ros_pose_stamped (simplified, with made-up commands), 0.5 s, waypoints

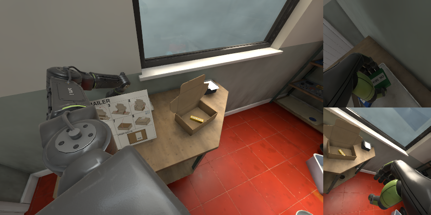R 436 -198 425, 13 11 -99, 74 65 17, 37, tips 15 21 124, 21 73 125, 4 73 125, -12 74 122, -28 76 109. L 261 720 79, 11 14 -98, 80 -60 1, 43, tips 16 -18 124, 21 -77 125, 4 -76 125, -13 -75 121, -27 -73 109. Base. Head 46 46. Camera 78 59 641, 48 50 -72, 72 -70 0
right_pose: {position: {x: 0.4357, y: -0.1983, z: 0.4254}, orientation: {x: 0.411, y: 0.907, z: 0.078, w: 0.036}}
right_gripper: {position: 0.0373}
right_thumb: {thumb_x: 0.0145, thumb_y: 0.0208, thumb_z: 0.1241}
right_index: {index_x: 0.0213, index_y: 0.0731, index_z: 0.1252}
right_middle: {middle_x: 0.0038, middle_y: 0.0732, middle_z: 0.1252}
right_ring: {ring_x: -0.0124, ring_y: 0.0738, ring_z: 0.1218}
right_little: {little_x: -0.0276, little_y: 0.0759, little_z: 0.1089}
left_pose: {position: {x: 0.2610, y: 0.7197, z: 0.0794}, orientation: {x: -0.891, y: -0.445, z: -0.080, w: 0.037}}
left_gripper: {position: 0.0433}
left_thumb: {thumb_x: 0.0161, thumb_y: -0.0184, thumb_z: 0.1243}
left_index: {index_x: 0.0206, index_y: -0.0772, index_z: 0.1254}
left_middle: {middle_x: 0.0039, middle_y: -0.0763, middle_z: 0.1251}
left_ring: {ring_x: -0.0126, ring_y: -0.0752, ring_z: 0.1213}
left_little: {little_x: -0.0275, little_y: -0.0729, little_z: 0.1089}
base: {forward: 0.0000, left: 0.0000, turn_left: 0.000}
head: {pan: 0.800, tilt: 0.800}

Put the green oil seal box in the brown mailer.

right_pose: {position: {x: 0.4360, y: -0.1986, z: 0.4251}, orientation: {x: 0.411, y: 0.907, z: 0.078, w: 0.036}}
right_gripper: {position: 0.0378}
right_thumb: {thumb_x: 0.0148, thumb_y: 0.0213, thumb_z: 0.1243}
right_index: {index_x: 0.0213, index_y: 0.0730, index_z: 0.1252}
right_middle: {middle_x: 0.0038, middle_y: 0.0733, middle_z: 0.1252}
right_little: {little_x: -0.0276, little_y: 0.0760, little_z: 0.1089}
left_pose: {position: {x: 0.2582, y: 0.7125, z: 0.1097}, orientation: {x: -0.893, y: -0.443, z: -0.077, w: 0.034}}
left_gripper: {position: 0.0283}
left_thumb: {thumb_x: 0.0151, thumb_y: -0.0353, thumb_z: 0.1213}
left_index: {index_x: 0.0205, index_y: -0.0657, index_z: 0.1239}
left_middle: {middle_x: 0.0039, middle_y: -0.0703, middle_z: 0.1241}
left_ring: {ring_x: -0.0123, ring_y: -0.0716, ring_z: 0.1209}
left_little: {little_x: -0.0275, little_y: -0.0727, little_z: 0.1089}
base: {forward: 0.0003, left: -0.0005, turn_left: 0.000}
